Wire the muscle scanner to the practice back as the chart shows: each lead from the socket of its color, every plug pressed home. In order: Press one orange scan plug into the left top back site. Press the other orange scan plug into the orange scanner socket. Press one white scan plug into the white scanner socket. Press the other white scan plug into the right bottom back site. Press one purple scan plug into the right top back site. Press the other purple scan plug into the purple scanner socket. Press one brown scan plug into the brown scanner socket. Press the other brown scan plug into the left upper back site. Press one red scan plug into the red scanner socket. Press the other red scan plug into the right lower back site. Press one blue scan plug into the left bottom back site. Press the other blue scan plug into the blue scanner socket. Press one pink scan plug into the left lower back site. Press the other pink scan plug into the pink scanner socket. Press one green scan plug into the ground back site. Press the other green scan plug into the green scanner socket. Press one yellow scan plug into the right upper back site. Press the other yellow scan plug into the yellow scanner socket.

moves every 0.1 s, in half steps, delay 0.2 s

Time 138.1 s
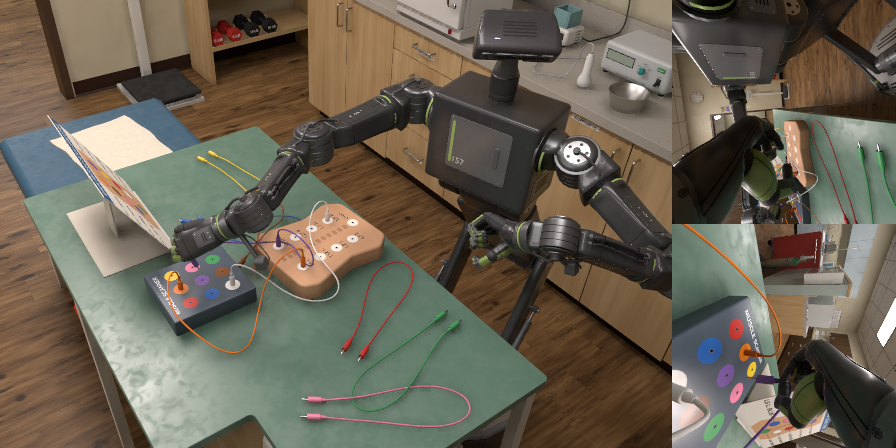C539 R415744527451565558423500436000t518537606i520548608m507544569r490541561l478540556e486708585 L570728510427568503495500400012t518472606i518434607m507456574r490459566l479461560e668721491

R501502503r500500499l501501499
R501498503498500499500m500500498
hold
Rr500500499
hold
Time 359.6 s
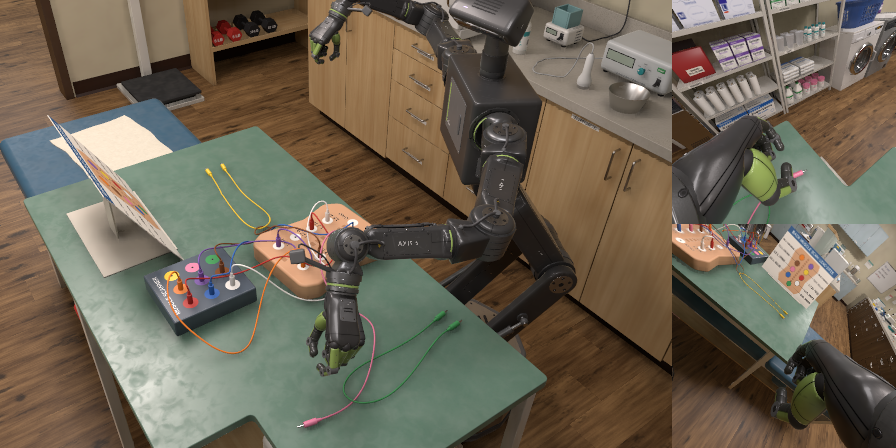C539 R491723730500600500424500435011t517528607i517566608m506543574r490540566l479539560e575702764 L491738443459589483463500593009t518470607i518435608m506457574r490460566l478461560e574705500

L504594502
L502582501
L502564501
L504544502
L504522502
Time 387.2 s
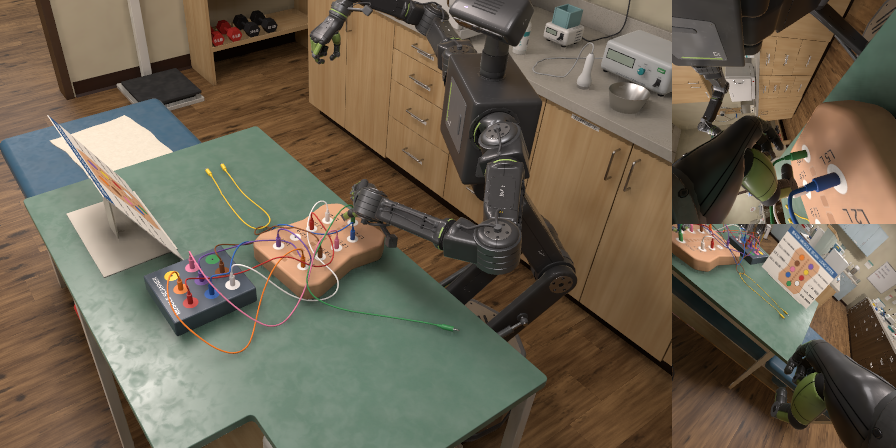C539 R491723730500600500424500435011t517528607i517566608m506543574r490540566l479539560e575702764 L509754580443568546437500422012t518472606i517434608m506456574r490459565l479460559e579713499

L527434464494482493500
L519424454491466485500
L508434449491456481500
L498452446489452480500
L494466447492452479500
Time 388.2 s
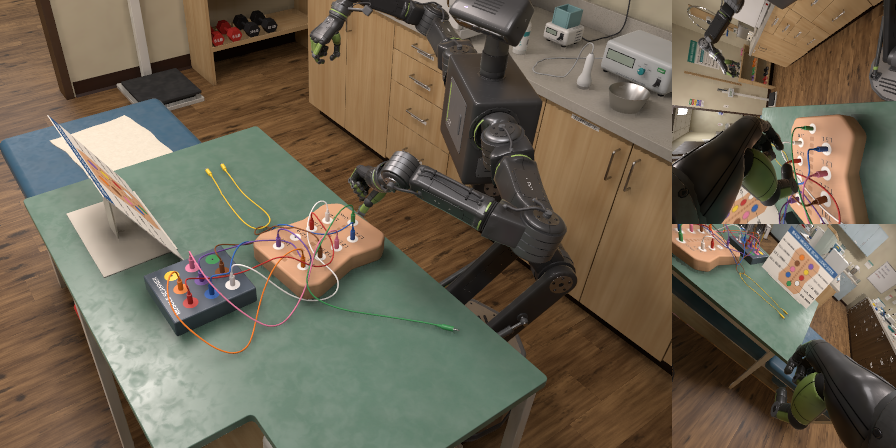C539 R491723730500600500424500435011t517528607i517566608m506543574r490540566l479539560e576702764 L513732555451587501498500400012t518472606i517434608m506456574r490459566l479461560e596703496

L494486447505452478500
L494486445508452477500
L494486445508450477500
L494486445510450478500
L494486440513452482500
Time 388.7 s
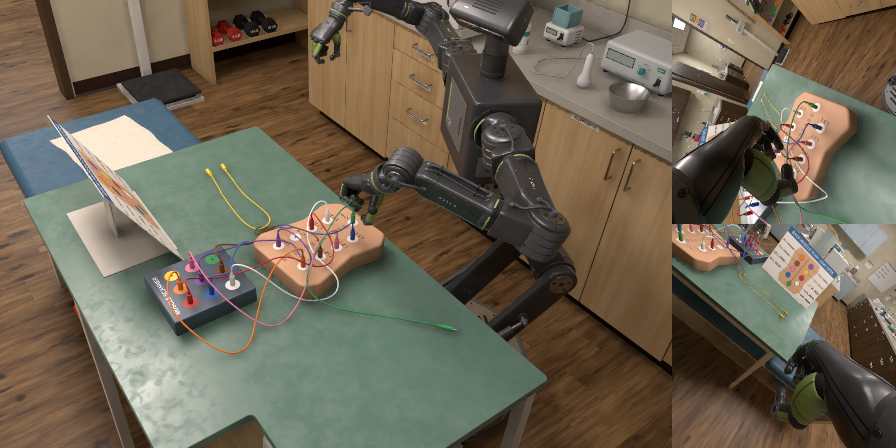C539 R491723730500600500424500435011t517528607i517566608m506543574r490540566l479539560e576702764 L512728539475596488543500410012t518472606i517434608m506456574r490459566l479461560e598702496

L494484436515452482500
L494484436514454484500
L495484438514460489500
L497486444510470492500
L497488454507478494500
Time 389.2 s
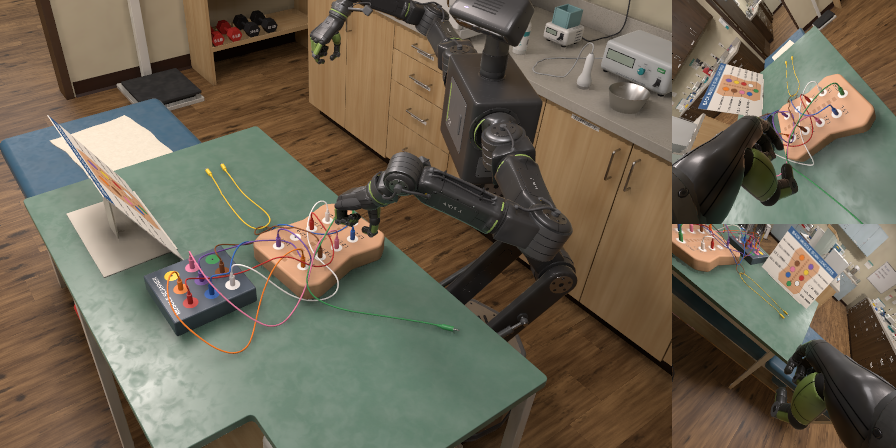C539 R491723730500600500424500435011t517528607i517566608m506543574r490540566l479539560e576702764 L511725523496600495579500438012t518472606i517434608m506456574r490459566l479461560e599702496

L498492475503488497500
hold
hold
hold
hold
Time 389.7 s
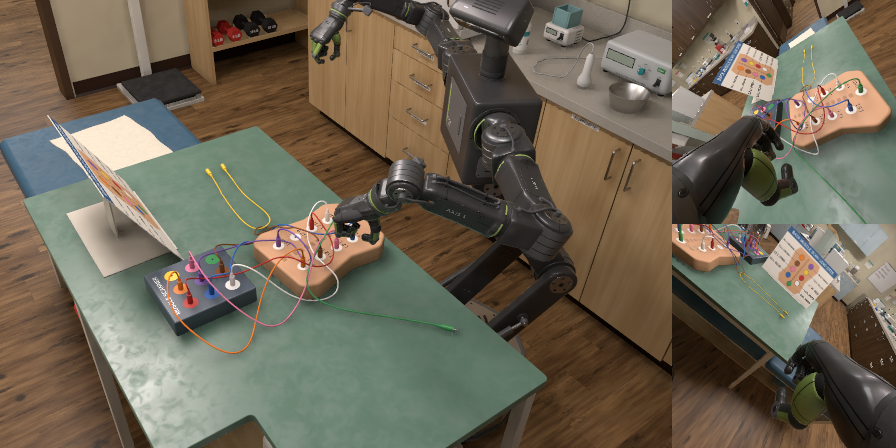C539 R491723730500600500424500435011t517528607i517566608m506543574r490540566l479539560e576702764 L510723515500600500587500450012t518472606i517434608m506456574r490459566l479461560e599702496

B500501501
B499508509
B496521523
B494534538
B492544549
B491549555
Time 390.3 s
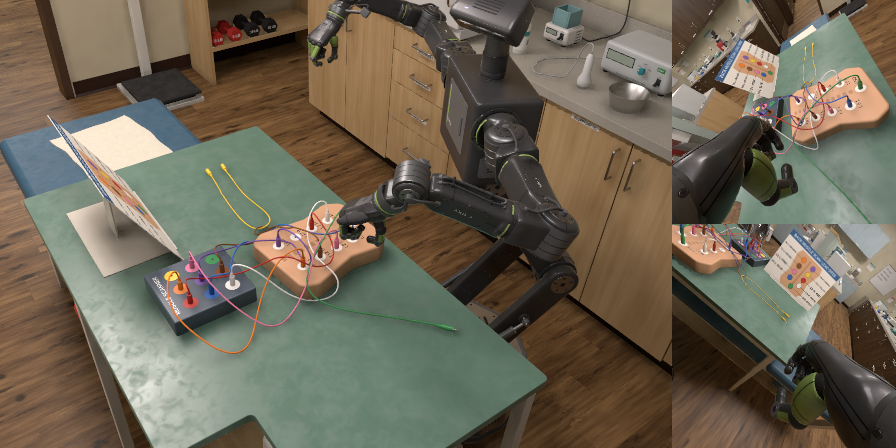C539 R489724724501600499426500433011t517528607i517566608m506543574r490540566l479539560e572702759 L515722510500600499588499452012t518472606i517434608m506456574r490459566l479461560e604702492

B490549554
B492542547
B494531536
B497518521
B499509510
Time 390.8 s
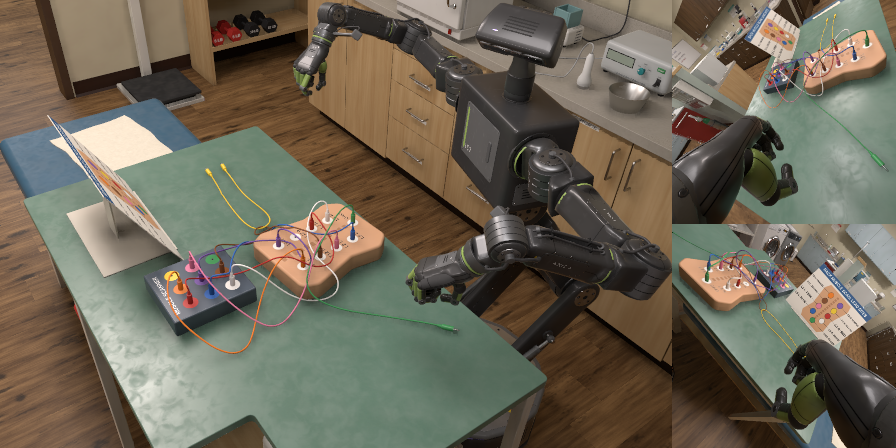C539 R483722673500600501440501420011t517528607i517566608m506543574r490540566l479539560e556702727 L549724468500600500596500471012t518472606i517434608m506456574r490459566l479461560e639702471

B501512514
B503524528
B504538543
B503547552
B503550555
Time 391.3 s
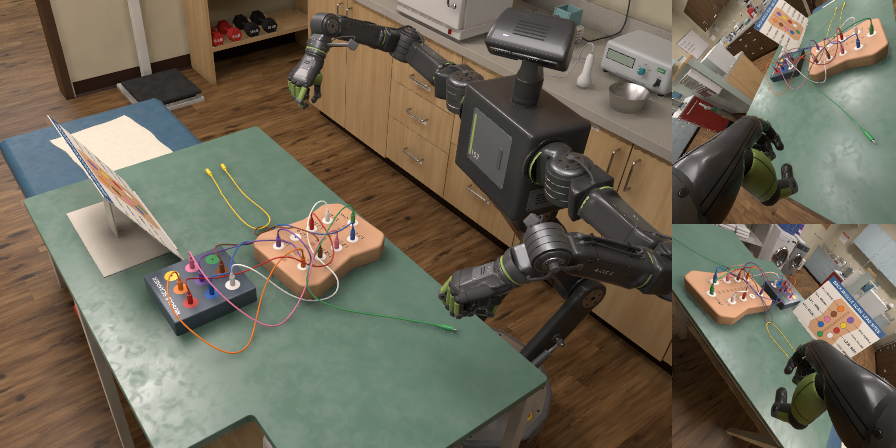C539 R479724658501600499447499415011t517528607i517566608m506543574r490540566l479539560e550702712 L562722459500600499598499478012t518472606i517434608m506456574r490459566l479461560e653702465

B503547551
B503538543
B502526530
B501512514
hold
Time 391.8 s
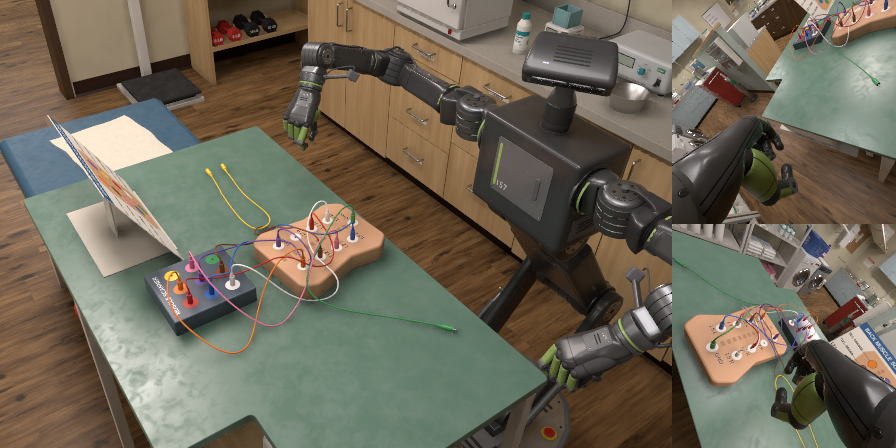C539 R481722603500600501464501407011t517528607i517566608m506543574r490540566l479539560e538702675 L601724423500600501600500497012t518472606i517434608m506456574r490459566l479461560e686702451

hold
hold
hold
hold
hold
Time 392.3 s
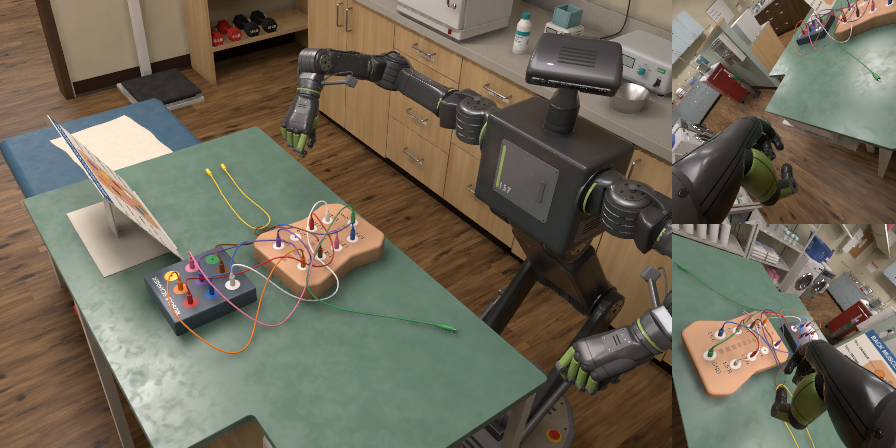C539 R480723600501600500466500406011t517528607i517566608m506543574r490540566l479539560e537702670 L604722423500600499600500500012t518472606i517434608m506456574r490459566l479461560e690702450

hold
hold
R517502481499500497500t500501500i500498500
R540506455t500502499i500497499r500500499
R559508433498500495500t500500499i500499500r500500499
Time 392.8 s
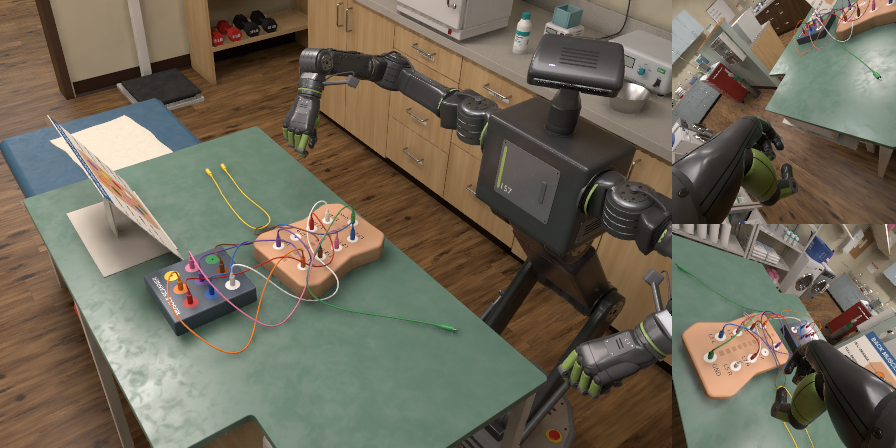C539 R481723598500600500466500406011t517528607i517566608m506543574r490540566l479539560e537702670 L605723422500600500600500500012t518472606i517434608m506456574r490459566l479461560e691702450

R570510418497500492500t501500500r500499500
R576512411498498490500r500500501
R576512411496498489500
R576510411494500489500
R575510413495500487500t499500500
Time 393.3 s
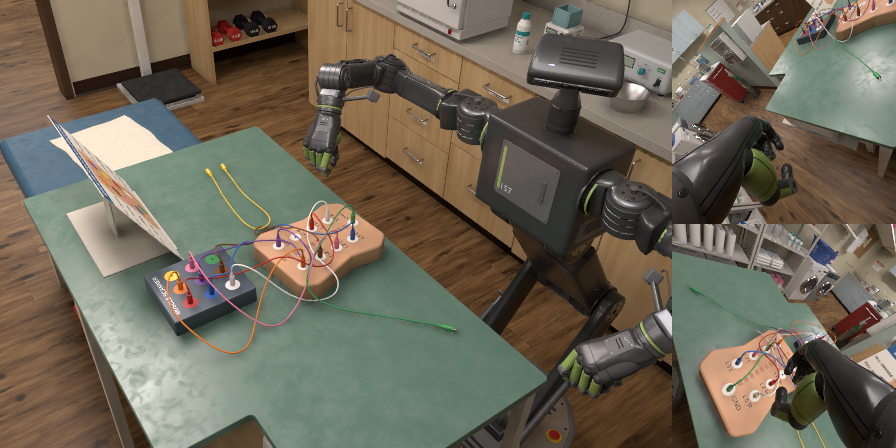C539 R497726579506600499467501406010t518529606i518565608m506543574r490540566l479539560e533703666 L605723422500600500600500500012t518472606i517434608m506456574r490459566l479461560e691702450

R575512413495500487500e453506448
R575514413495500487500r500500499
R575512413495498487500
R575514413495498487500
R575516413495500487500
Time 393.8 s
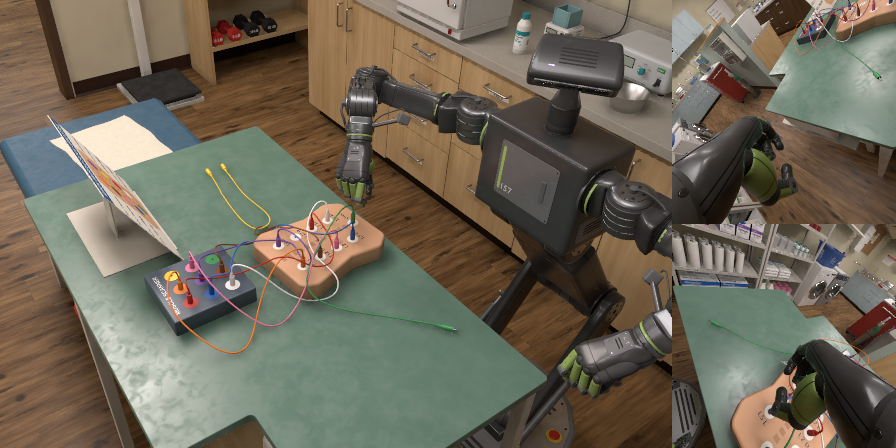C539 R518729554518598494467500405010t517529606i518565608m506543574r490540566l479539560e520705653 L605723422500600500600500500012t518472606i517434608m506456574r490459566l479461560e691702450

R575520413495500487500
R574522415495500487500e470512403
R573526417495500487500
R570534418494500489500
R568546423494500489500
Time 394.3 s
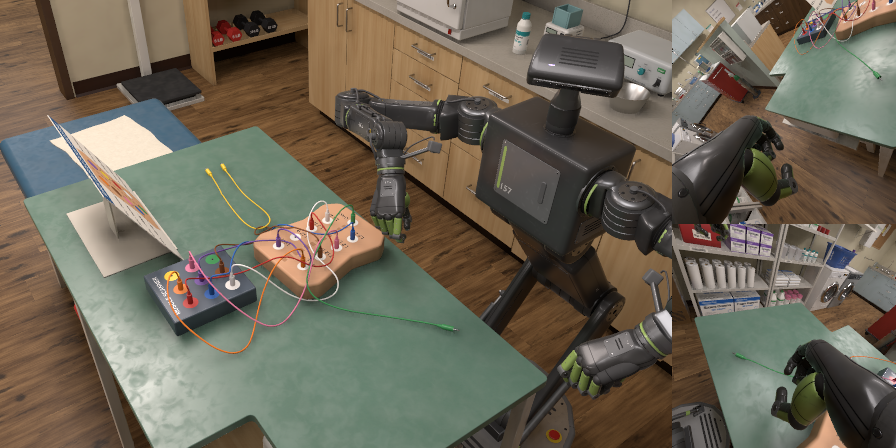C539 R539735529530595491469501405010t517529606i518565608m506543574r490540566l479539560e509709627 L605723422500600500600500500012t518472606i517434608m506456574r490459566l479461560e691702450

R556564435494500489500
R543582449495500491500
R530590468496500494500
R517588481496500494500
R508574493e513540501
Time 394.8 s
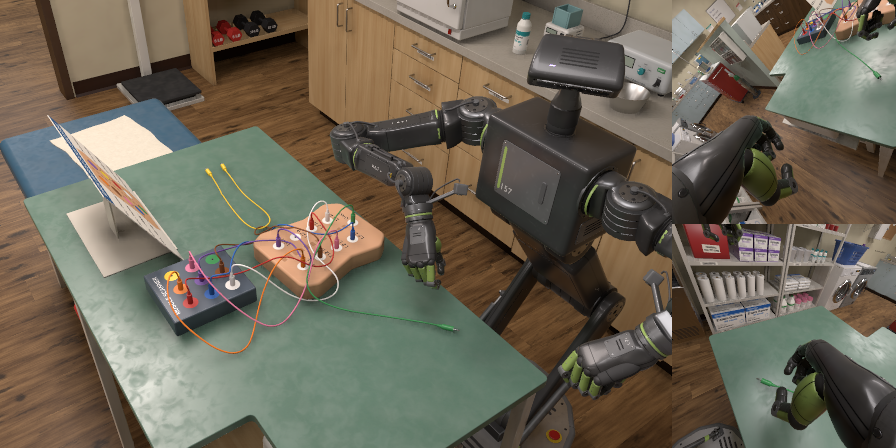C539 R557750508540591488470501405010t517529606i518565608m506543574r490540566l479539560e508721605 L605723422500600500600500500012t518472606i517434608m506456574r490459566l479461560e691702450

R503556499e509528504
R499528502
R501508503
hold
R500498504
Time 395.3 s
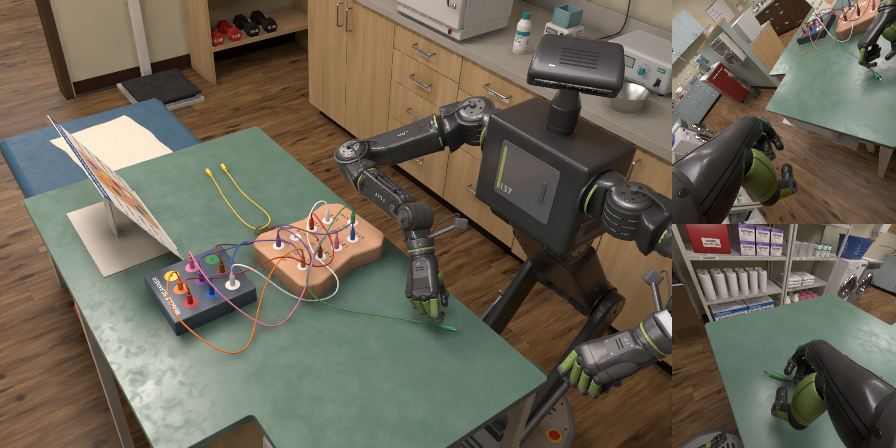C539 R559768505543589487470500405010t517529606i518565608m506543574r490540566l479539560e512732604 L605723422500600500600500500012t518472606i517434608m506456574r490459566l479461560e691702450

R497500503
R488510497499502497500
R481524489499504497500
R482526485
R491522487
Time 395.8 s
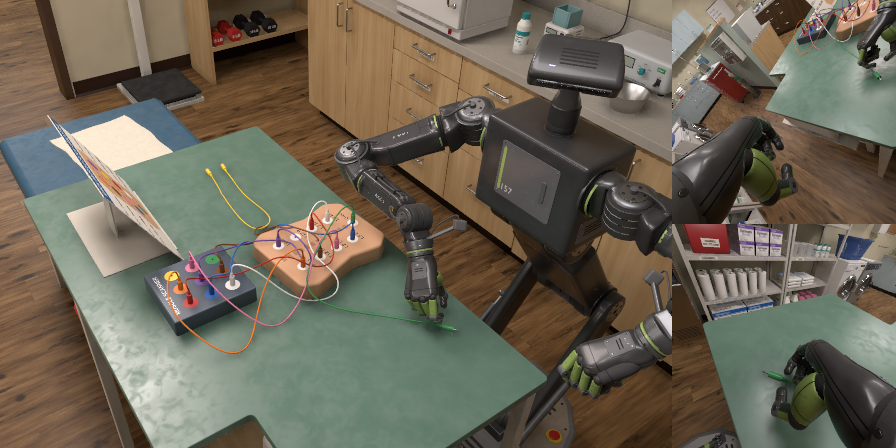C539 R558769505543589486469500405010t517529606i518565608m506543574r490540566l479539560e512732605 L605723422500600500600500500012t518472606i517434608m506456574r490459566l479461560e691702450

R497518492
R499516497
R500512500
R499508502
R501504503
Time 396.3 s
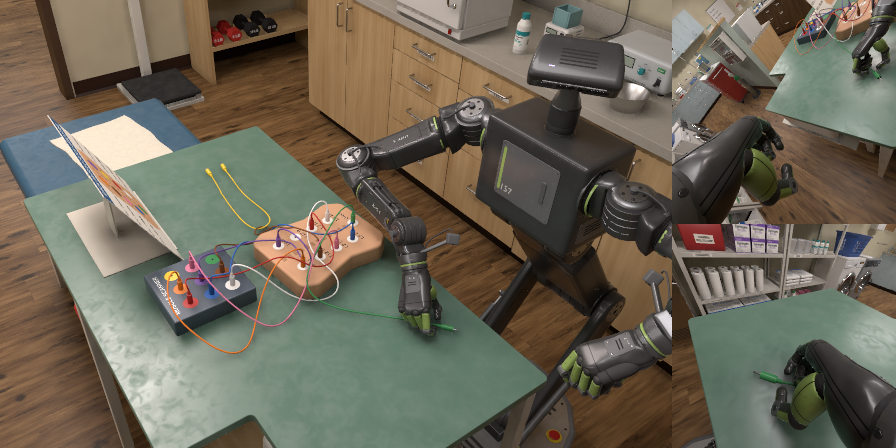C539 R556776501544589486468500405010t517529606i518565608m506543574r490540566l479539560e513735603 L605723422500600500600500500012t518472606i517434608m506456574r490459566l479461560e691702450

hold
hold
Rt500505500i500495500
hold
hold
R500504504i501496500
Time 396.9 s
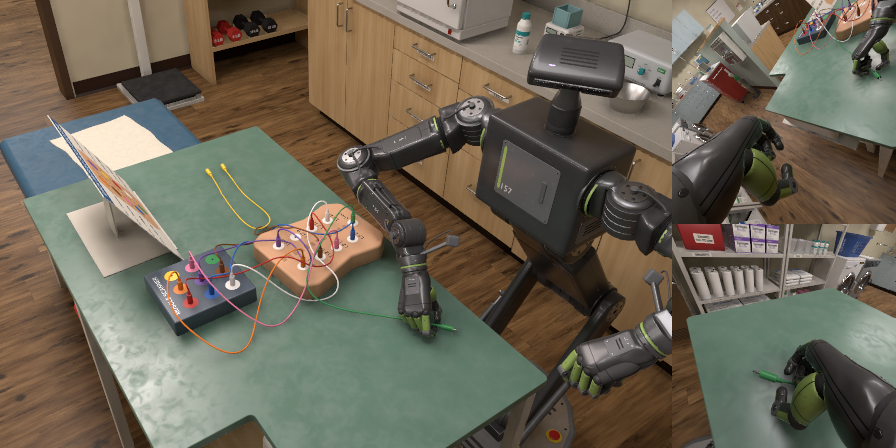C539 R556776501543589485468500405009t518530606i518564607m506543574r490540566l479539560e513736603 L605723422500600500600500500012t518472606i517434608m506456574r490459566l479461560e691702450

Ri500496501
Rt499497501i500496501
Ri500496501
Ri500496500
Ri501495500
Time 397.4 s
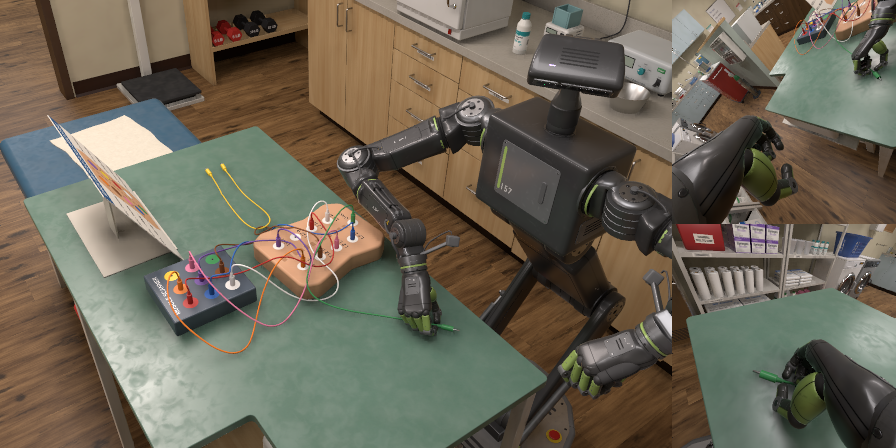C539 R555776501543589485468500405001t518534606i519557608m506543574r490540566l479539560e513736603 L605723422500600500600500500012t518472606i517434608m506456574r490459566l479461560e691702450

Ri501496500
Ri501496500
Ri500496499
Rt500501500i500498499
Rt500504499i500497498m500500498r500500498l500500498
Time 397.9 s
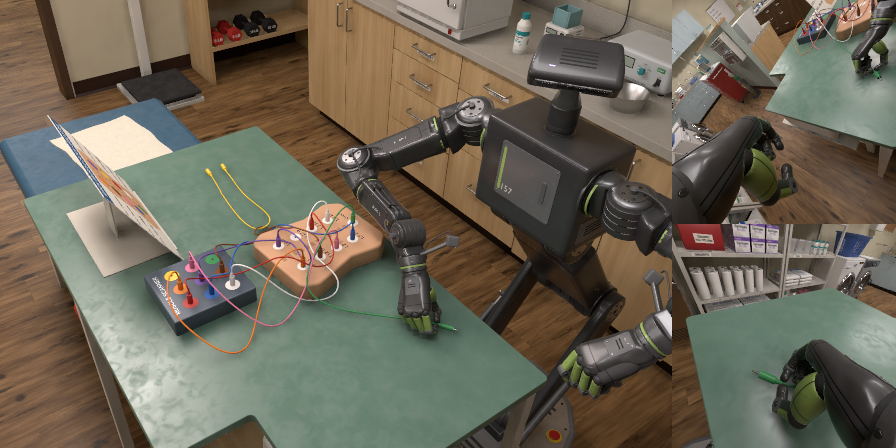C539 R555776501543589485468500405000t518533606i520551608m506543574r490540566l479539560e513736603 L605723422500600500600500500012t518472606i517434608m506456574r490459566l479461560e691702450

R500498504m500500497
R501490503i501497498r500500497l500500498
R501480503t500504499i501495498m500500498r500501498l500500498
R501470503t500505498i501494497m500500497r500501498
R501464503t500506498i501493496m500500497r500500497l501501498
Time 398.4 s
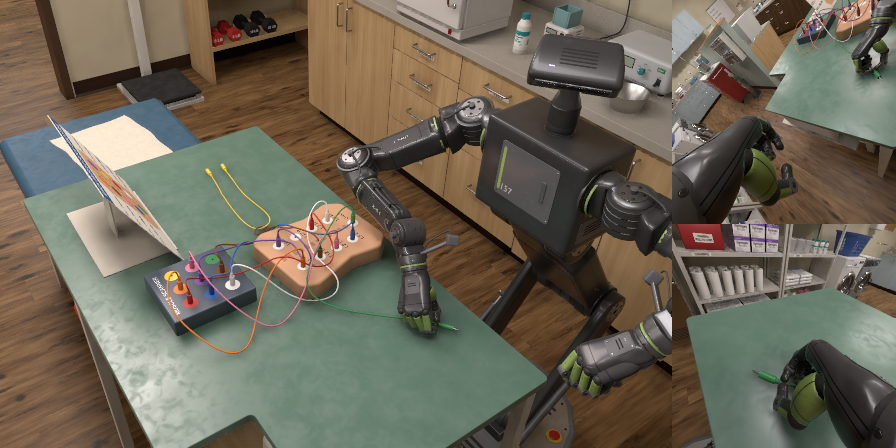C539 R555775501544589486468500405000t518535606i520550608m506544571r490540563l479539558e513736603 L605723422500600500600500500012t518472606i517434608m506456574r490459566l479461560e691702450

R501460503m500500497r500500497l501501498
R501466503t500507497m500500497l501501498
Rm500500497r500500497l500500498
Ri501493495m500500497l500500498
hold
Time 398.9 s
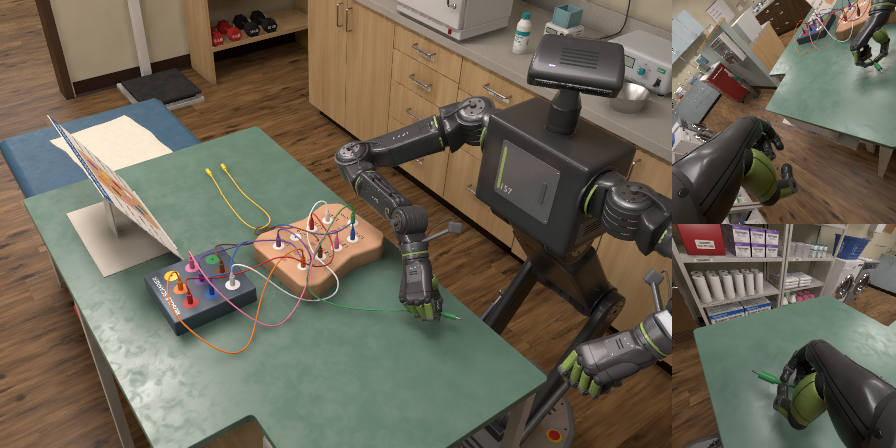C539 R556767501543589485468500405000t518535606i520550608m506544567r490541560l479540554e512732602 L605723422500600500600500500012t518472606i517434608m506456574r490459566l479461560e691702450

Rm500501498r499501498l500501498
hold
hold
R500498504m500501499r500502499l500501499
hold
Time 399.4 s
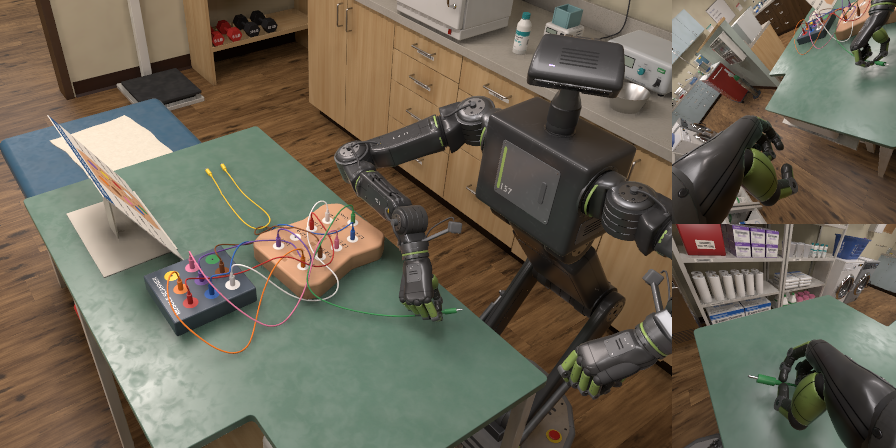C539 R556767501544589486468500405000t517535606i522550608m506545564r490541557l478541552e512732602 L605723422500600500600500500012t518472606i517434608m506456574r490459566l479461560e691702450

hold
hold
R496470505501502503500e491476496
R491438505502502505500
R483410508504504511500
R470398513505506518500t502507496i499493495
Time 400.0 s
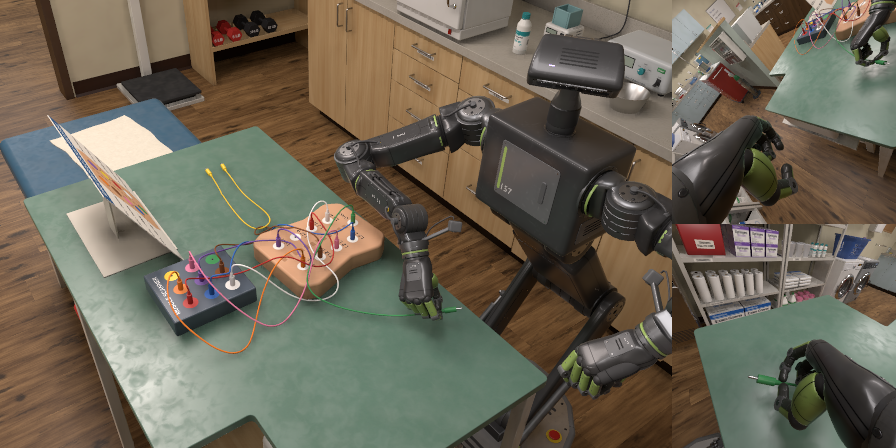C539 R555765502543589485467500405000t517535606i522550608m506546563r490543556l478542551e511730602 L605723422500600500600500500012t518472606i517434608m506456574r490459566l479461560e691702450

R444408521508508521500t502509496i499492494
R419428529511508525500t502510495i500490493
R402450532512510527500t502511494i502489492
R394468535514510528500t502507497i501493495e495456531
R389478535515510531500i501493496e497458527
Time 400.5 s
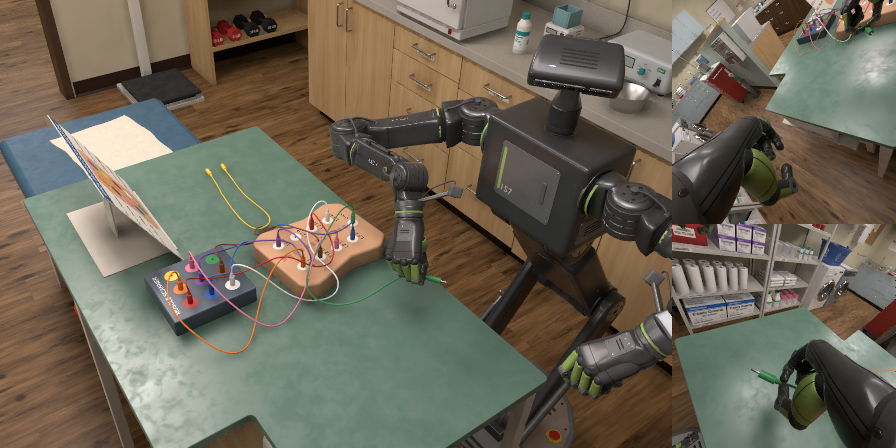C539 R542742506526596489462500408000t517536606i520549608m506546563r490543556l478542551e507712603 L605723422500600500600500500012t518472606i517434608m506456574r490459566l479461560e691702450

R389484535515512531500 Le500498500
R389486535516514532500i501493495
R389490535517512534500
R389496535519512535500t502509496i501491494
R389494535520514533500t502511495i501490493
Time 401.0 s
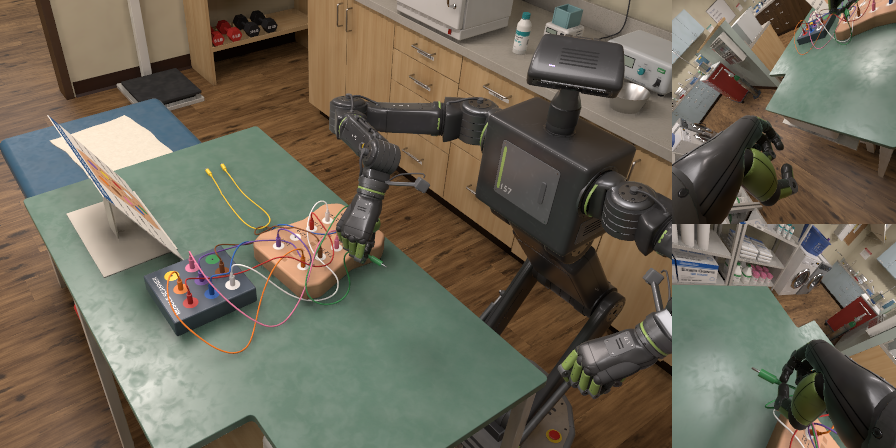C539 R510736515498600502451500413000t517535606i520549608m506545563r490543556l478542551e506702610 L605723422500600500600500500012t518472606i517434608m506456574r490459566l479461560e691702450

R389496535522514534500t502512494i502489492
R389498535522514534500t502513493i502488491
R389498535523514532500t503514492i503487490
R389500535523512530500e500490485
R389502535522512530500e500490480
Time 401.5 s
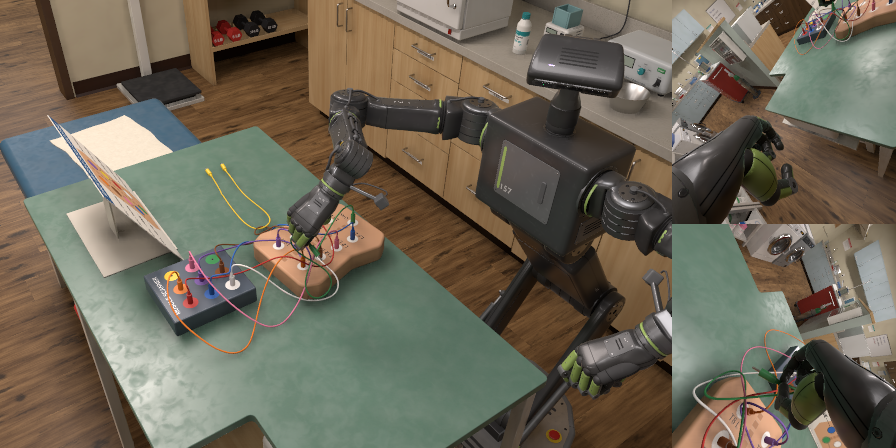C539 R478735526469592524440500420000t516536606i520549608m506545563r490543556l478542551e506699610 L605723422500600500600500500012t518472606i517434608m506456574r490459566l479461560e691702450

R390502534521512527500
R390504534522510525500
R388506533520510524500
R388510533519508522500
R393516533517506521500
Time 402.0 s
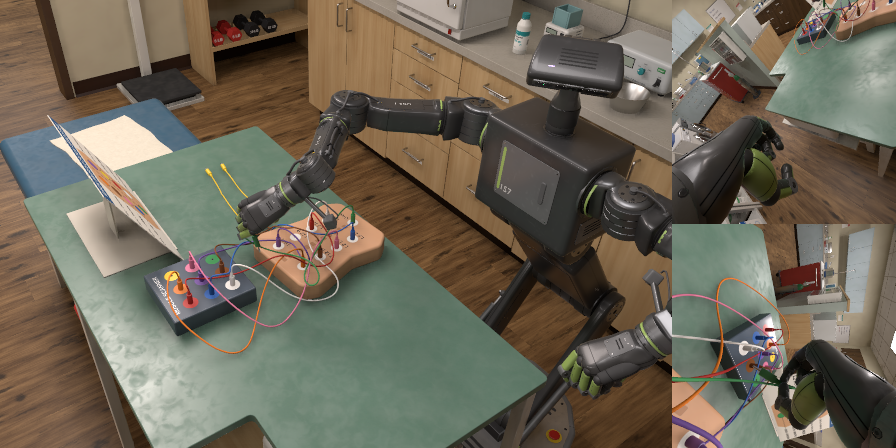C539 R446734536452574547431501428000t516536606i520548607m506545563r490543556l478542551e507698605 L605723422500600500600500500012t518472606i517434608m506456574r490459566l479461560e691702450

R411534527516506518500t503515492
R434552520511504514500
R462558511507502510500e506530463
R487550505
R499528502
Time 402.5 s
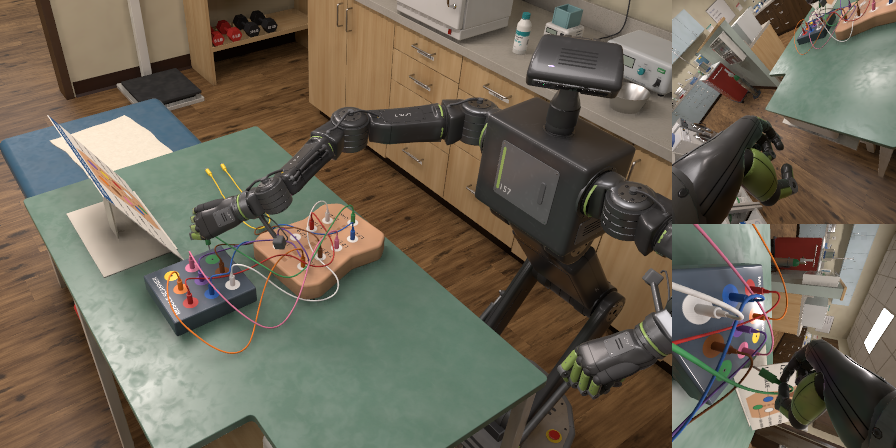C539 R420741544445556562425501433000t516536606i520548607m506545563r490543556l478542551e508704593 L605723422500600500600500500012t518472606i517434608m506456574r490459566l479461560e691702450

R502510501t503512494i503489492
Rt502508496i502492495
R502500501500500500500t502507497i502493496
hold
R503500503
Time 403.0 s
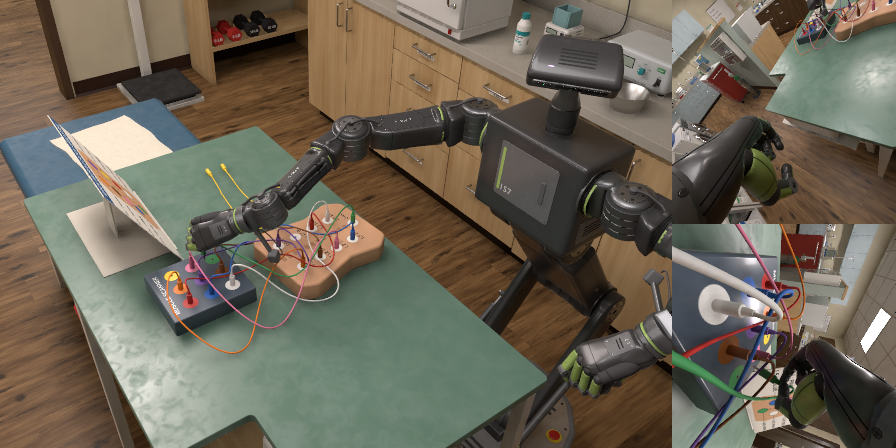C539 R418748545444554563425500433000t516536606i520548607m506545563r490543556l478542551e508707591 L605723422500600500600500500012t518472606i517434608m506456574r490459566l479461560e691702450

R503506508
R506512511
R508512512
R508506510
R510502511
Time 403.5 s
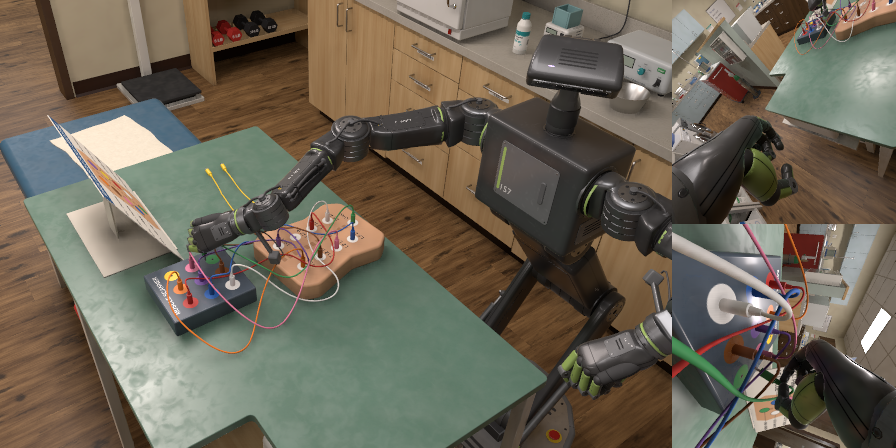C539 R418750546444554563425500434000t516536607i519548608m506545563r490543556l478542551e508708592 L605723422500600500600500500012t518472606i517434608m506456574r490459566l479461560e691702450

R514500513
R511500514
R508498510
R506498507
hold
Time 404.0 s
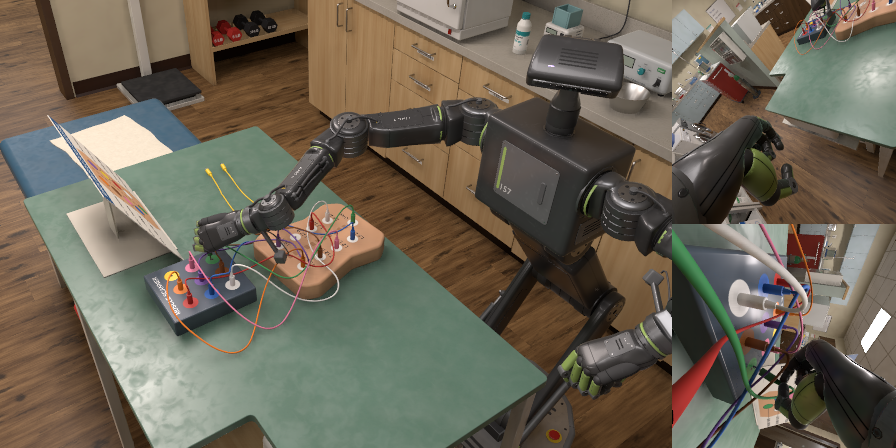C539 R421751548444554563425500433000t516536607i519548608m506545563r490543556l478542551e507708597 L605723422500600500600500500012t518472606i517434608m506456574r490459566l479461560e691702450

hold
hold
hold
hold
R502498501501500498500
R503498499
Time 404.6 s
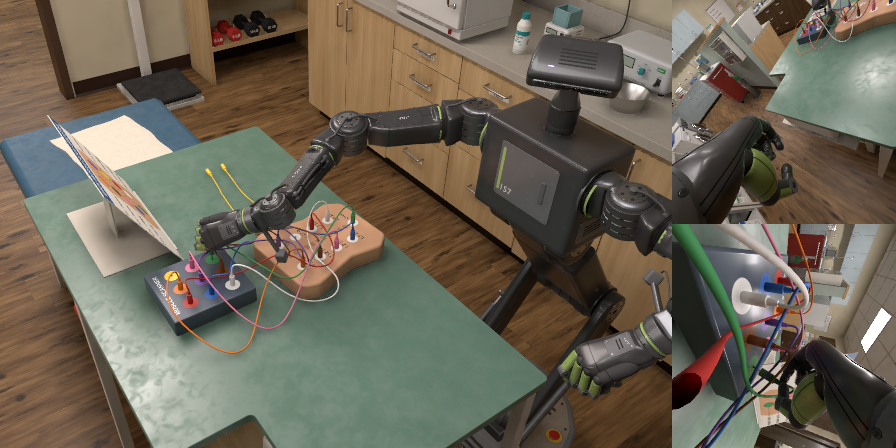C539 R422751549444554563425500434000t516536607i519548608m506545563r490543556l478542551e507708598 L605723422500600500600500500012t518472606i517434608m506456574r490459566l479461560e691702450

hold
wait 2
R500500504
R501504503
R502506501
R503504497
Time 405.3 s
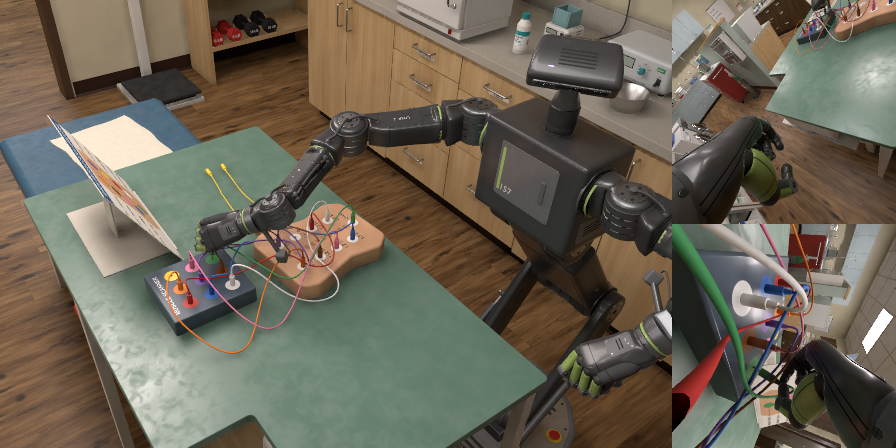C539 R422751548445554563425501434000t516536607i519548608m506545563r490543556l478542551e507708597 L605723422500600500600500500012t518472606i517434608m506456574r490459566l479461560e691702450

R503504493t502509495i502492494
R504504491t502511494i502491493
R505504489t502512494i502490492
R504504491t503513493i503489491
R505504494t503514492i503488490
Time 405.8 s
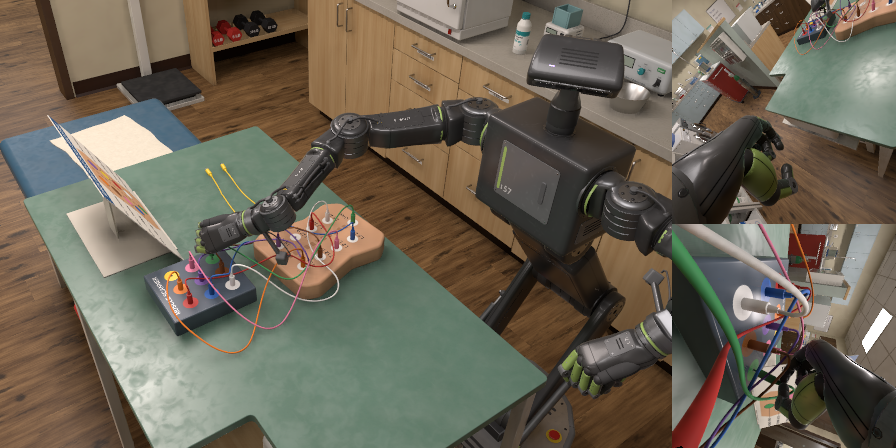C539 R422752547445554563425501434000t516536607i520548608m506545563r490543556l478542551e507708596 L605723422500600500600500500012t518472606i517434608m506456574r490459566l479461560e691702450

R504502495493500492500t503515492i503487490
R503504499484500486500
R501502503482500487500t503513493i503489492
R501502503483500488500t503514492i503488491
R501502503489500491500i503487490
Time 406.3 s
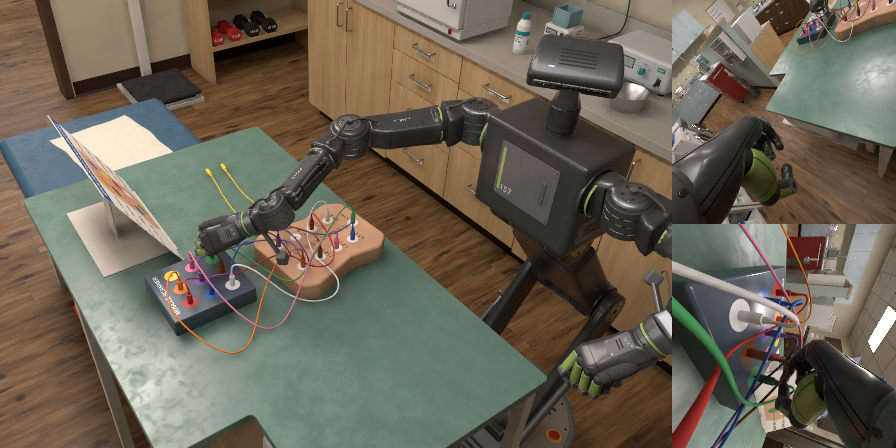C539 R423752545448561560425501434000t516536607i520548607m506545563r490543556l478542551e507708595 L605723422500600500600500500012t518472606i517434608m506456574r490459566l479461560e691702450

hold
hold
R502506501t504517490i504486489
R502510501t504520487i504483485
R504514502t504521487i504482485
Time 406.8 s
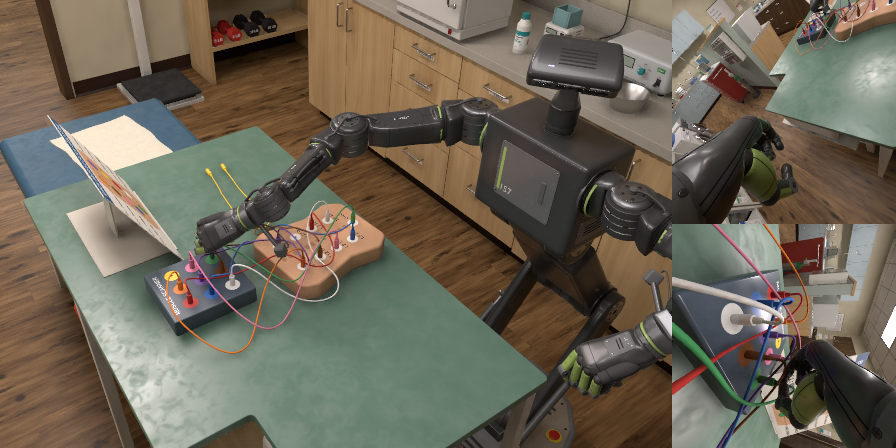C539 R423753545452568555425500434000t516536607i520548607m506545563r490543556l478542551e507708597 L605723422500600500600500500012t518472606i517434608m506456574r490459566l479461560e691702450

R504516502
R501520503
R502524501
hold
hold
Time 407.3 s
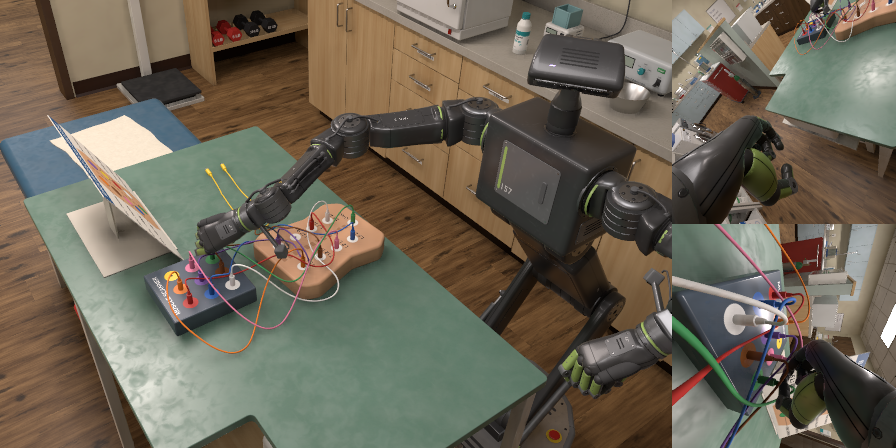C539 R423754545451568555425500434000t516537606i520548607m506545563r490543556l478542551e507709596 L605723422500600500600500500012t518472606i517434608m506456574r490459566l479461560e691702450

R500516500
R500518500
hold
R501518503
R503518503
hold
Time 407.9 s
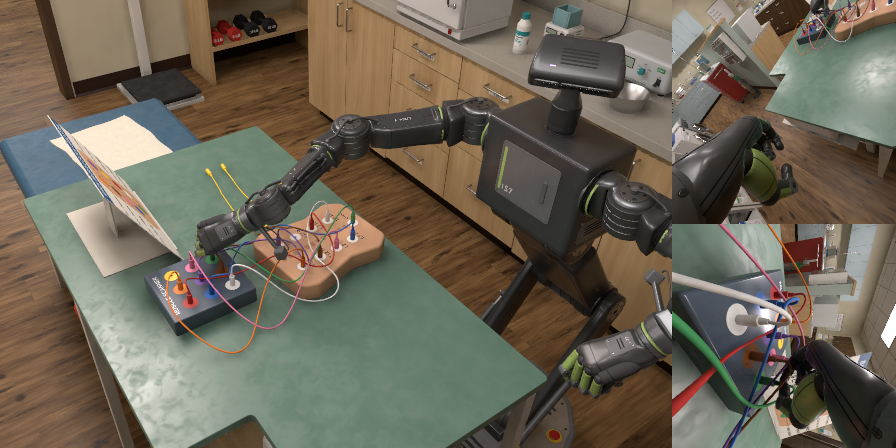C539 R423755545452568554425500434000t515537606i520548607m506545563r490543556l478542551e507710596 L605723422500600500600500500012t518472606i517434608m506456574r490459566l479461560e690702450

R504518502
R502518501t505520487
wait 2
R502508501t505518489i504485487m500499501r500500501l500500501
R502498501t503508495i501497495m500499504r500498503
R502496501t502497499i498511499m500499508r500499505l501499504
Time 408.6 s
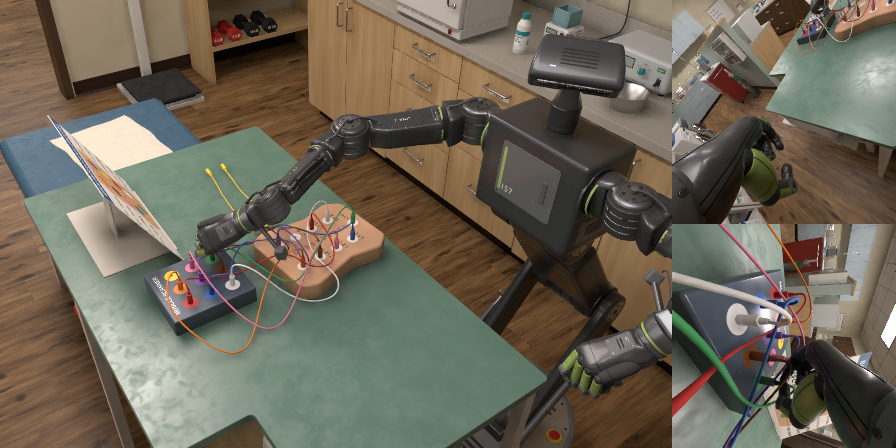C539 R423755545451568554425499434000t515537606i520548607m506545563r490543556l478542551e507710596 L605723422500600500600500500012t518472606i517434608m506456574r490459566l479461560e690702450

R502496501t502491502i498517501m500499509r500498505l501498505
Rt502490503i497517502r500499504
Rt502491502i499509501m500499504r500500502
Rt501497499i500502500m500500502r500500502l500500502
Rt500500499r500500502
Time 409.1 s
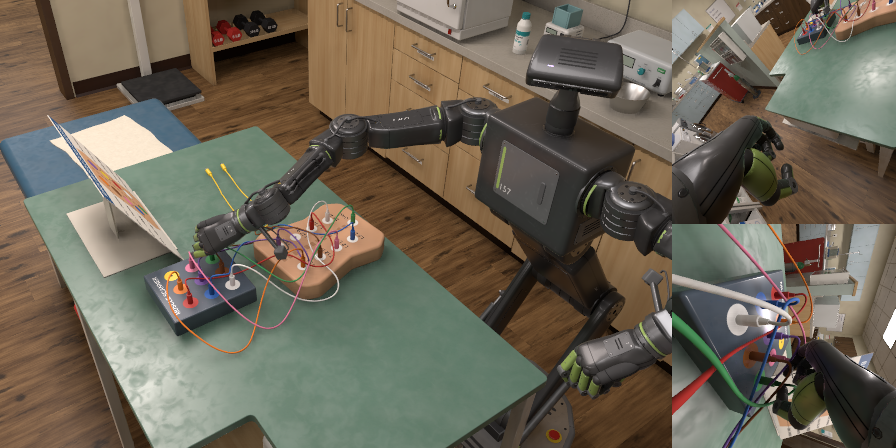C539 R423755544452569555425500434009t517530607i518564608m506543572r490541562l479540556e507709597 L605723422500600500600500500012t518472606i517434608m506456574r490459566l479461560e691702450

Rr500500502l500500502
Rr500500502
Rt500501499
R500498504r500499501l500499501
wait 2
Rl501500500
hold
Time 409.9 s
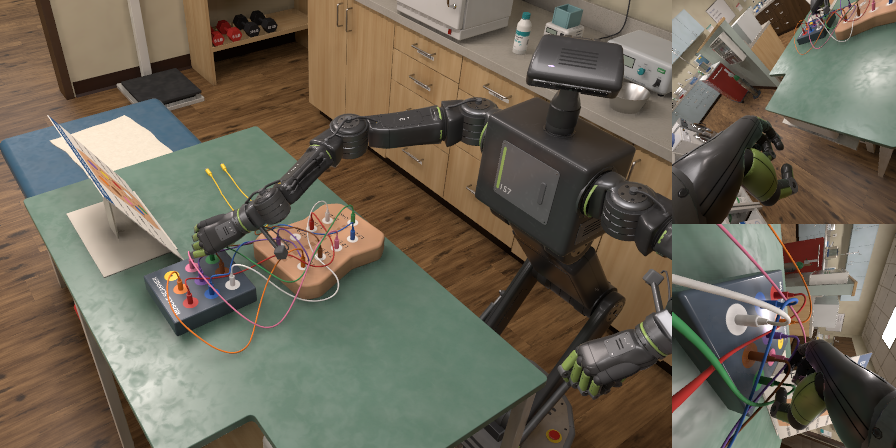C539 R423754545452568555425500434011t518528606i518566608m506543574r490540566l478539560e507709597 L605723422500600500600500500012t518472606i517434608m506456574r490459566l479461560e691702450

R501482503e501486498
R503456503e499474502 Le498498499
R513430510495502496500e495464520
R534416522488506488500e498458543
R557412535475510482500
R580434547468514474500
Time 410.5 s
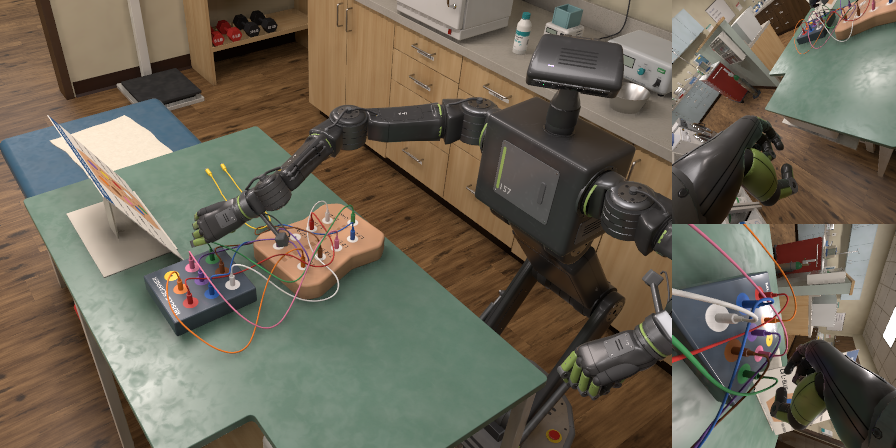C539 R425744546454571554424500435011t518528606i518566608m506543574r490540566l479539559e507704599 L605723422500600500600500500012t518472606i517434608m506456574r490459566l479461560e691702450

R592452555465516471500
R595462556461518469500
R599468558459520470500
R601470559458520472500e529502601
R596474555462516476500e536498595
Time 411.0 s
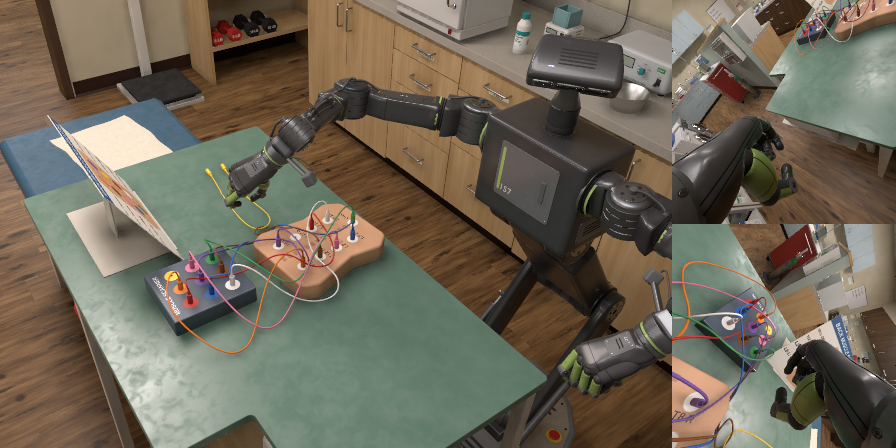C539 R449729558479593531416499446011t518528606i518566608m506543574r490540566l479539559e508698623 L605723422500600500600500500012t518472606i517434608m506456574r490459566l479461560e691702450

R589476551468512479500
R575482543477510483500
R557484530484508491500
R537490519490504493500
hold
